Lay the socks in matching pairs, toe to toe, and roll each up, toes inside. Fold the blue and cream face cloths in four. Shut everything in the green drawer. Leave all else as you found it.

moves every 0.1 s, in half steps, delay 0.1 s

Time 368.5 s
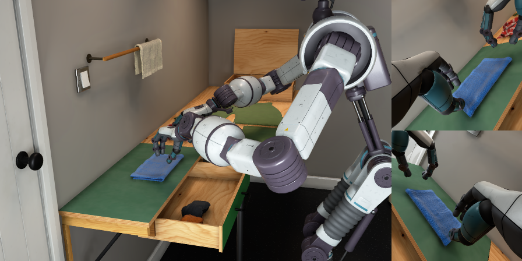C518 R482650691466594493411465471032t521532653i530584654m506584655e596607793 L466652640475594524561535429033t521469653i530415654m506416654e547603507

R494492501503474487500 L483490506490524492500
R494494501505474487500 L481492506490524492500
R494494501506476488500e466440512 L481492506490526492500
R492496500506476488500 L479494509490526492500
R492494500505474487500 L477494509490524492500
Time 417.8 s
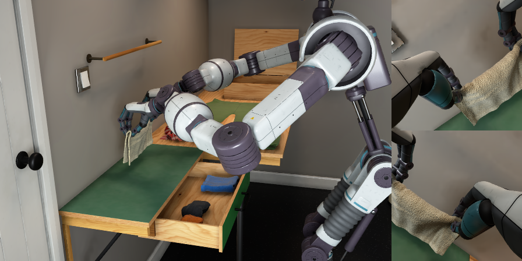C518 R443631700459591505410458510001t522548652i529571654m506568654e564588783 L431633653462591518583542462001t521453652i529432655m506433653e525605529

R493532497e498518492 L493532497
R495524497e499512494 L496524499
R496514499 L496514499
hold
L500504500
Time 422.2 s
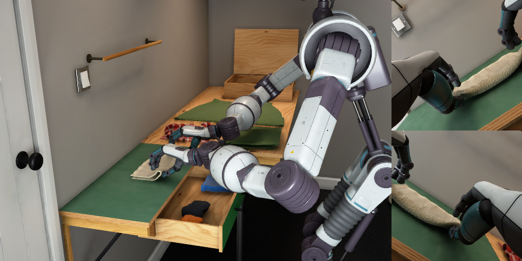C518 R473667691439579507422439510032t521532653i530584654m506584654e586617781 L461668643444579526571562467032t522468653i530415654m506416654e562628517

hold
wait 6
R506494499 L505494497
R512486497 L511488495
R518478498502500502500 L517480492
R522474497 L521474491500502500500
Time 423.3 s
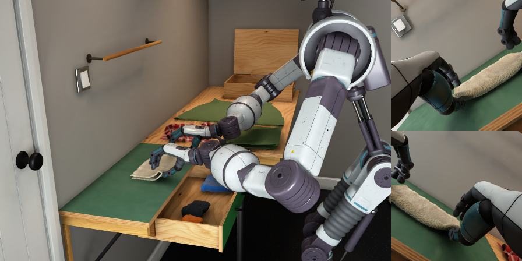C518 R474665691439579507422439510033t522532653i530584654m506584654e587617782 L462667642444579526571562467032t522468653i530416654m506416654e562628516

R520470498501496496500 L517470492499504496500
R516470500500492492500e501468524 L511470493496508493500
R515468503499486488500e499452531 L505468497493514489500
R513470503500482482500 L502468498491518486500
R511472502500480480500 L501472496490520484500
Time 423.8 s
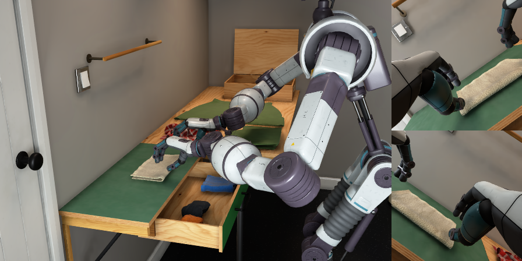C518 R480657690444583503417444503032t522532653i530584654m506584654e588608789 L466658640451583527572556459032t522468653i530416654m506416654e556614508

R509474502500480482500 L501474496490522484500
R505480503500478482500 L498478498490522484500
R498484502502476483500 L496484499491522486500
R497488503503476485500e488442521 L494488501489524488500
R496490501503476487500e488442519 L492488502490526492500
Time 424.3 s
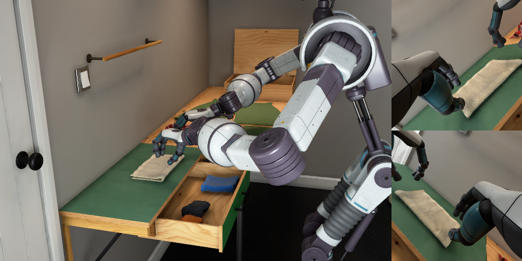C518 R482651690458591495411458484032t521532653i530584654m506584654e586593796 L466653640468591526568542440032t522468653i530416654m506416654e545596504

R496490501505474487500 L490488502490526492500
R496490501505474487500 L490488502490526492500
R496492501506474488500 L486490503490524492500
R496494501506476488500 L485492505490524492500
R494494501505476487500 L483492506488526492500
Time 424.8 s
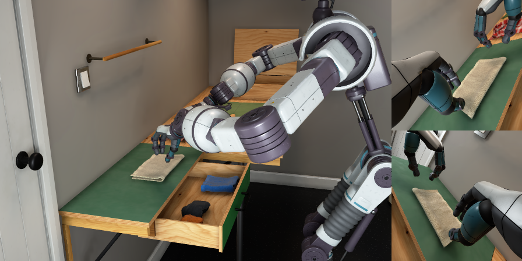C518 R482649690469595492413468464032t521532653i530584654m506584654e583582798 L465651640478595524556532423032t522468653i530416654m506416654e538585505

R494494501505474487500e467424499 L481492506488526492500e454450523
R494494501505474487500 L479492509490524490500
R492494500505476487500 L477494509490524490500
R492496500505476487500 L475494510488524492500
R491498498505474487500 L476496512490524492500
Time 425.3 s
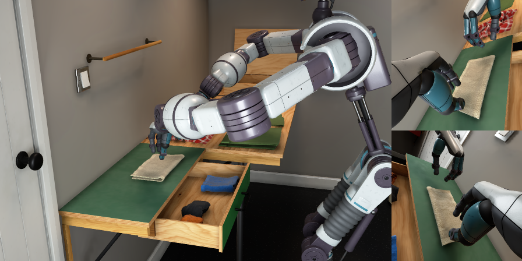C518 R481648690482598491421480443032t521532653i529584654m506584654e575563798 L460649642490598517538520409032t522468653i530416654m506416654e526574511

R490498500506476488500 L476498512490522494500
R490498500506480488500 L477500509490520494500
Re475452479 L487498505495512497500
hold
L502500502
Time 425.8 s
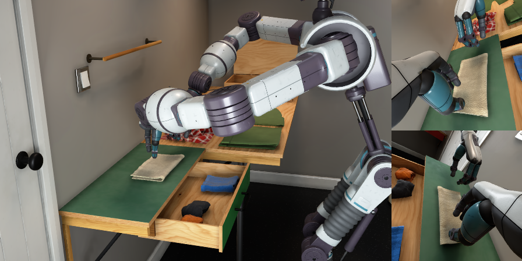C518 R479647690492599493431489428032t521532653i529584654m506584654e564542790 L454649644498599511521511403032t522468653i530416654m506416654e519574520

hold
hold
hold
hold
R500500498 L500500498
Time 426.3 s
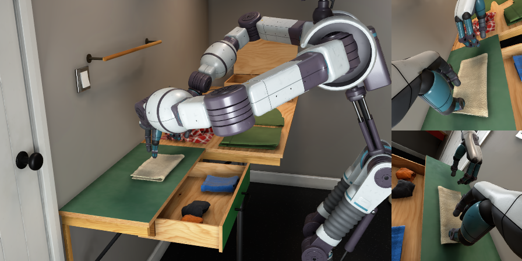C518 R479647690492599493431489428032t521532653i529584654m506584654e564543790 L454649644498599511521511403032t522468653i530416654m506416654e519574520

R500500498
hold
hold
hold
Re510522510
Re515546513
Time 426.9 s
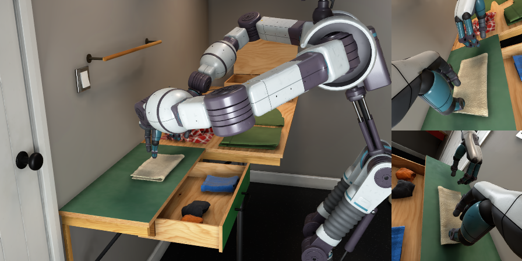C518 R479647690492599493431489428032t521532653i529584654m506584654e564545791 L454649644497599511521511403032t522468653i530416654m506416654e519574519

Re520554516
Re522556516
Re521558514
Re521556512
R500500498e520556508 L498500500
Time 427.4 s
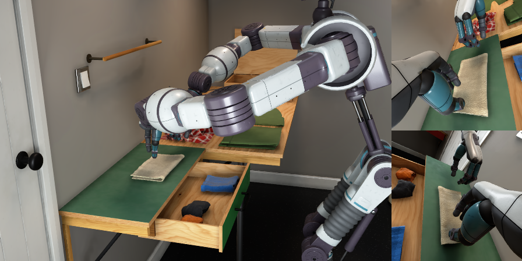C518 R479648690493599493431490428032t521532653i529584654m506584654e569557794 L454649644497599511521511403032t522468653i530416654m506416654e519574519

Re520556506
Re519554504
Re519556502
Re518554500
Re518554498
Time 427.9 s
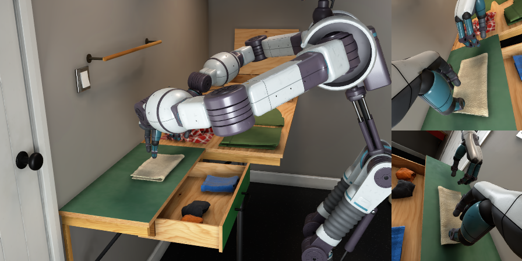C518 R479647690492599493431490428032t521532653i529584654m506584654e575574795 L454649644497599511521511403032t522468653i530416654m506416654e519574520

Re518554496
Re517556494
R500500500498500500500e517554492
Re511534495
hold
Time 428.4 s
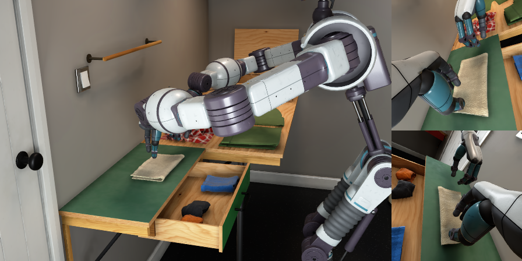C518 R479648690492599493431489428032t521532653i529584654m506584654e579586794 L454649644497599511521511403032t522468653i530416654m506416654e519575520

hold
R500500498502498500500t500499500i500501500m500501500 L498500502500502500500i500499500
R494502493502492500500t500495500i500504500m500504500 L490502510498508498500t500504500i500496500m500496500
R489502486503486497500m500505500 L479502523496514499500t500505500i500495500m500495500
R483504481503482497500 L474504532494518499500e466504549
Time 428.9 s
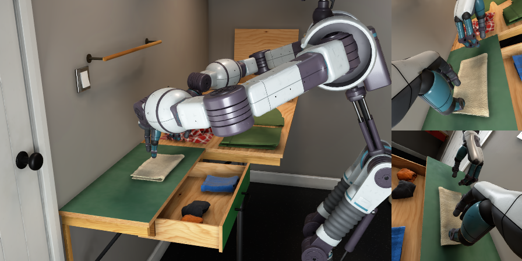C518 R478648689493599493434490426037t521529653i530587654m506587654e576587792 L453649645498599510517510402036t522470653i530414654m506414654e516576524

R481506478503478497500 L473506537494520499500e463504555
R480508476503478497500 L476508538494522499500e466508557
R481510471505478497500 L480512539494522499500e466512559
R481510469505478497500 L482512539494520501500e468510558
R480512467505478497500 L484512540494520501500e472510559
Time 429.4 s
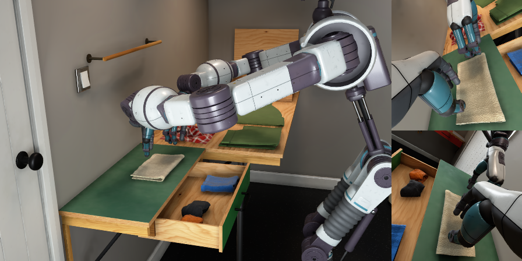C518 R473650682497600496450495413042t521527653i530588654m506590654e565587784 L446651655500600505497505400042t521473653i530411654m506411654e507578539

R480516466503480497500 L489514541496520501500e473510561
R480520464503482497500 L494520544496520499500
R478532458503482497500 L496532548496518501500
R475538454502484500500 L499538551496516501500
R479548462502486500500 L503548542496514501500
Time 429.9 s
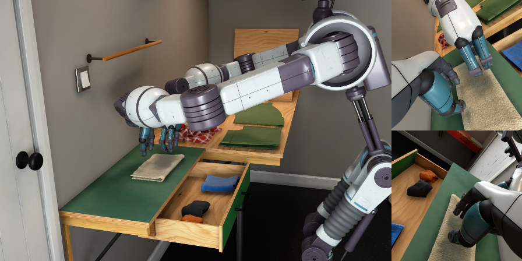C518 R467656672500600500467500406042t521527653i530588654m506590654e554591772 L444657667501600501479501402042t521473653i530411654m506411654e500583557

R487548476502490500500 L503550530498510502500
R493544487500494502500 L503546516e499520523
R497540495 L501538506500502500500e501512514
R500530498 L500528502
R500520500 L502522502
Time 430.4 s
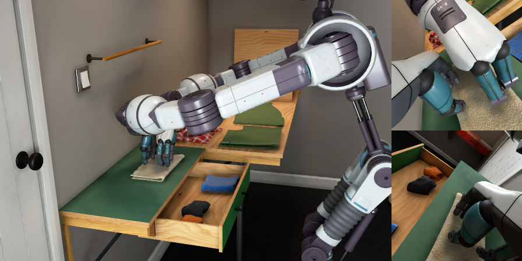C518 R465668667500600500473500404042t521527653i530588654m506590654e552597765 L445669673501600500472500404042t521473653i530411654m506411654e500588564

R500510500 L500512500
hold
R500500498
hold
hold
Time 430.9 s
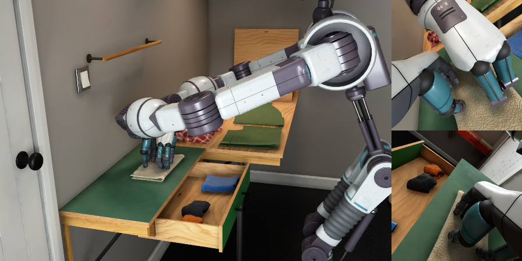C518 R465670667500600500473500404042t521527653i530588654m506590654e552598765 L445671673500600500472500404042t521473653i530411654m506411654e500589564

hold
R500498502
hold
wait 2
R501500496500500498500 L501502496
R501502494 L503502493500498502500
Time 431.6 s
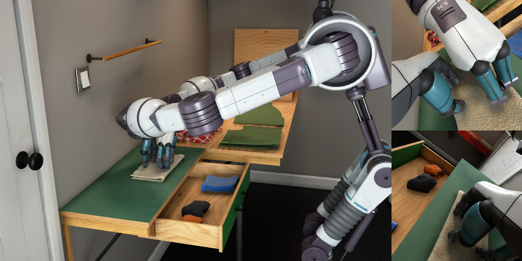C518 R465670667500600500473500404042t521527653i530588654m506590654e552598765 L445671673500600500472500404042t521473653i530411654m506411654e500589564

L503502493
R500502500500502500500
R500500500
hold
hold
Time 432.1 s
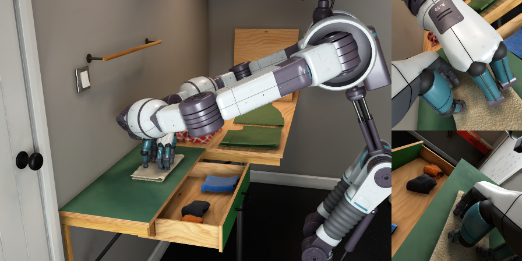C518 R465670667500600500472500404042t521527653i530588654m506590654e552598765 L445672672500600500473500404042t521473653i530411654m506411654e501589562

hold
R500502500 L500502500
R500504500 L500504500
R500506500 L500506500
R500506500 L500506500
R500508500 L500508500
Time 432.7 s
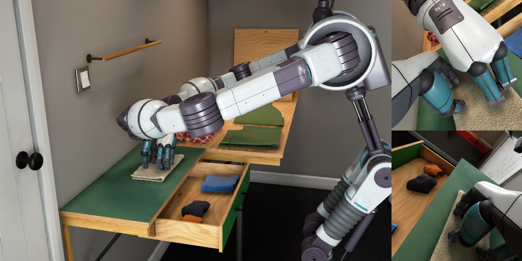C518 R465671667500600500472500404042t521527653i530588654m506589654e552598764 L445672672500600500473500404042t521473653i530411654m506411654e501589563

R500508500i500501501 L500508500
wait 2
R500508502t500500501m500500501 L498508500
Ri501502500 Li500499501
hold
Lm500499501
Rt501499500m501501500 Li500498500
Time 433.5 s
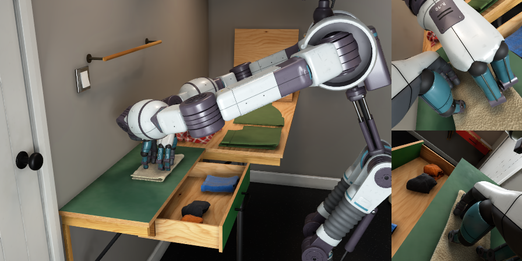C518 R465672666500600500472500404042t521527654i530589654m506589654e552599764 L445673672499600500473500404042t522474653i530412655m506411654e501590563

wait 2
Rt500505499i500497500m500496500 Lt500497500i500504500m500503500
Rt500506500i500496500 Lt500495500i500505500m500505500
Ri500495500m500495500 Lm500505500
Rt500504500i500495500m500495500 Lt500496500i500505500m500505500
Rt501505500i500495500m500495500 Lt500496500i500505500m500505500
Rt501505500i500495500m500495500 Li500505500m500505500
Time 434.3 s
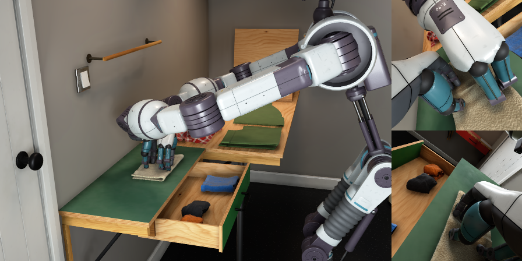C518 R465672666500600500472500404031t521532654i530583655m506583654e552599764 L445673672499600500473500404031t522469653i530418655m506418654e501590563

Rt501505500i500495500m500495500 Lt499496500i500506500m500505500
Rt500506500i500495500m500495500 Lt499495500i500506500m500505500
Rt500506500i500495500m500495500 Li500506500m500505500
Rt500506500i500495500m500495500 Lt500495500i500506500m500505500
Rt500506499i500494500m500495500 Lt500495500i500506500m500505500
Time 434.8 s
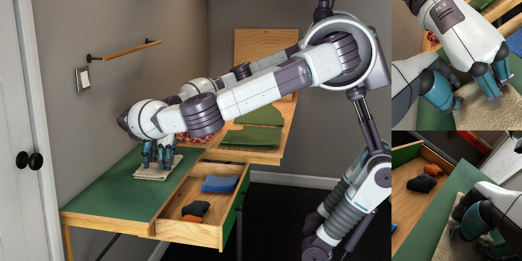C518 R465671666500600500472500404017t521539654i530577655m506576654e552599764 L445673672499600500473500404019t522464654i530425655m506425654e501590563

Rt501507499i500494500m500495500 Lt500494500i500507500m500505500
Ri500494500m500495500 Lt500494500i500507500m500505500
Rt501506500i500493500m500495500 Lt499493499i500508499m500505500
Ri500492499m500495500 Lt499493499i500508499m500505500
Rt500501500i500491499m500494500 Lt499497499i500505499m500506500
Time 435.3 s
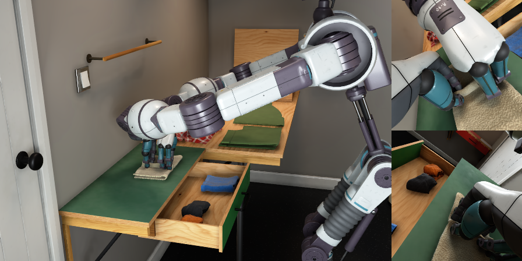C518 R465671666500600500472500404008t521543654i530570656m506571655e552599764 L445673672499600500473500404008t522460654i530432656m506431655e501590563

Ri500497499m500494499 Li500503499m500506500
Rm500493499 Lm500506499
R498508502t501510497i499493497m500497498 Lt500493498i500506498m500502498
Rt502518495i499487496m500495497 Lt501484496i499511496m500504497
Rt503525492i499483494m500493496 Lt502477493i499516494m500506496
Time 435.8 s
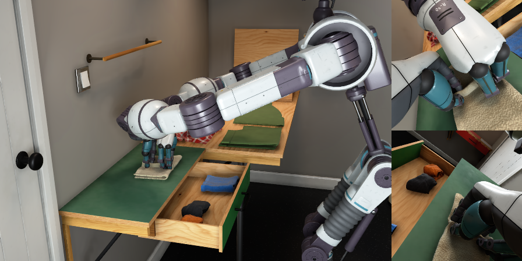C518 R465671666500600500472500404005t521542654i530567655m506567655e552599764 L445673673499600500473500404006t522461654i530434655m506435655e501590563

R500508502t503526491i499483493 Lt502475492i499517494m501507497
Lm501507497
Lt502476492i499516493
Lt502475492i498516493m500507497
hold
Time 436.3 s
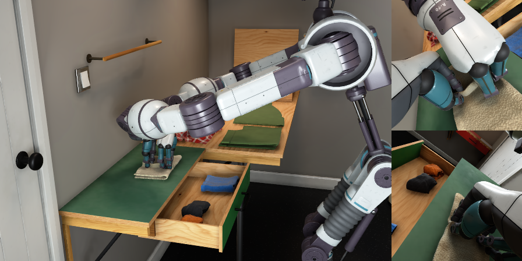C518 R465671666500600500472500404002t521544654i529566655m505567655e552599764 L445673673500600500473500404002t522459654i531437655m506436654e501590563

hold
R500510502
Lm501507497
R500508500
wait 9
R500504502 L497504497
R500500502 L497500497
R498496502 L498496498
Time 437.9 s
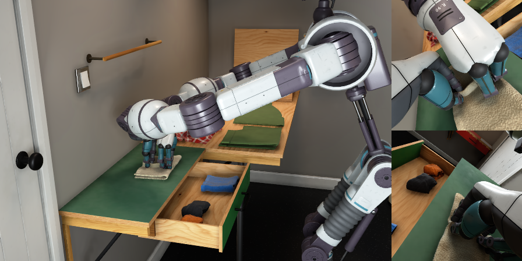C518 R465671666500600500472500404002t520544654i529566655m505567655e552599764 L445672672500600500473500404002t521458654i530436655m506436654e501590563

R500492502m501493496 L498492498i499517493
R500486500 L500486498
R500482500500498500500 L500482498
R502478500 L500478498500502500500m500508496
R502478502 L500476498
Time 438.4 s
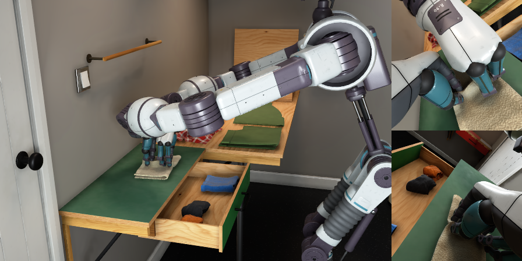C518 R465667667500600500473500404002t521544654i529566655m506567654e552597765 L445669672499600500473500404002t522458654i531436655m506436655e500588561

R500474502 L500472500
R500470500 L502470500
R502466500 L502468498e496480493
R502464500 L502464498e496478493
R502462500 L502460500e496480493
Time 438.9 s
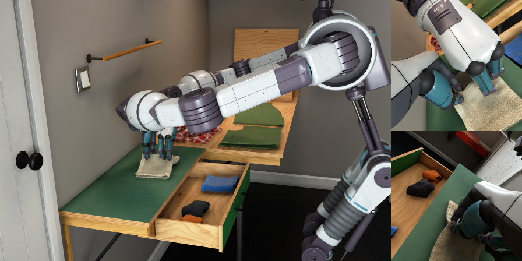C518 R465660667500600500473500404002t521544654i529566655m506567654e551594767 L445662672499600500472500404001t522458654i531436655m505437654e500585560

R504460499 L504460499502500498500e496482491
R505454497e494474510 L503456497
R507450494e494470510 L507450494
R512454491 L512454491
R520466487 L520464487
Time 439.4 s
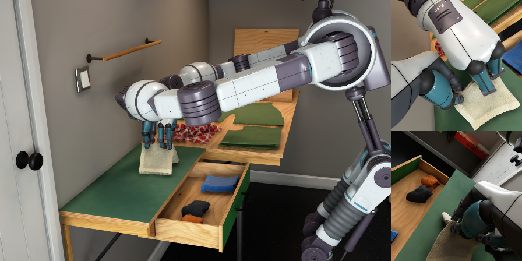C518 R466647666500600500473500404002t521544654i529566655m506567654e550587770 L447648671500600500473500404001t522458654i531436655m505437654e499577555

R524474487 L524474487
R531482483 L531482483
R538486479 L538486479
R544490476 L543490474
R546492475e504492507 L546494475e516488460
